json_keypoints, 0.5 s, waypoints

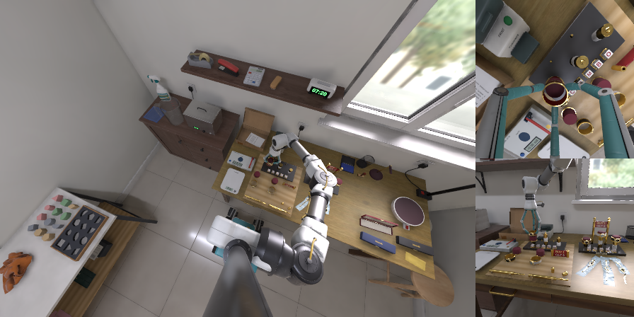R 614 -20 113, 0 0 -100, -98 -18 0, 51, tips 0 -31 199, 28 16 199, -28 16 199. Base. Camera 34 18 1257, 39 17 -91, 38 -92 0
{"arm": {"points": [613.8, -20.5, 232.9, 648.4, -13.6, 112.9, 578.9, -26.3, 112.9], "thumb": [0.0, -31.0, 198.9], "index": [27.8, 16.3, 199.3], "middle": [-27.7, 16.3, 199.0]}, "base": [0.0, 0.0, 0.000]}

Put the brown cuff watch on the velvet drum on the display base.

{"arm": {"points": [613.4, -20.2, 225.1, 642.4, -15.5, 105.4, 587.1, -25.1, 104.8], "thumb": [0.0, -21.0, 196.9], "index": [14.0, 7.7, 195.8], "middle": [-14.7, 7.3, 196.0]}, "base": [-0.1, 0.0, 0.000]}
